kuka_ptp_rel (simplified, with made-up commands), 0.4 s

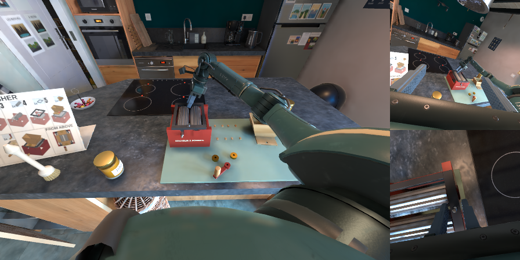R joints 69 37 -48 62 -103 90 -46, 615 -279 137, 17 34 -93, 89 -45 0, 27. L joints 19 61 48 106 -54 86 -8, 342 390 476, 58 -81 -7, -78 -58 22, 110. Torso joints 495. Base. Head -28 44. Camera 102 -38 496, 63 -34 -70, -47 -88 0

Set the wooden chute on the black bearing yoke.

R: PTP_REL {A1 0.97, A2 0.76, A3 0.28, A4 0.94, A5 0.40, A6 1.28, A7 1.05}
R: GRIP(25.5)
L: PTP_REL {A1 -0.02, A2 -0.04, A3 0.10, A4 0.04, A5 0.01, A6 0.05, A7 0.04}
